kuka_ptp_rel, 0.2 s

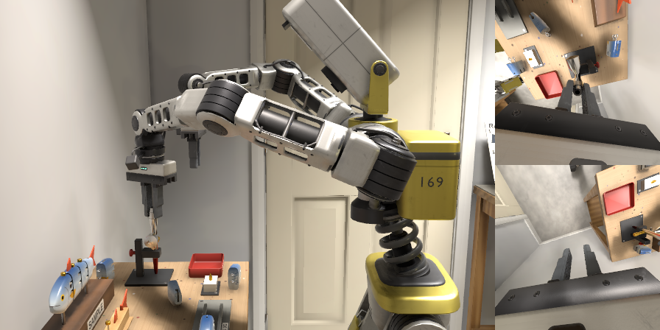R joints 130 39 -124 89 -60 85 -141, 477 -232 1098, 0 0 -100, 0 100 0, 24. L joints 112 -2 -122 56 -52 78 115, 531 -8 1026, 0 -1 -100, 92 -39 0, 17. Torso joints 425. Base. Camera 189 1106 1360, 11 -98 -19, -99 -11 -1

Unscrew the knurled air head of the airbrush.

L: PTP_REL {A1 -0.01, A2 -0.02, A3 -0.02, A4 -0.05, A5 0.03, A6 -0.03, A7 0.31}
L: GRIP(0.0)
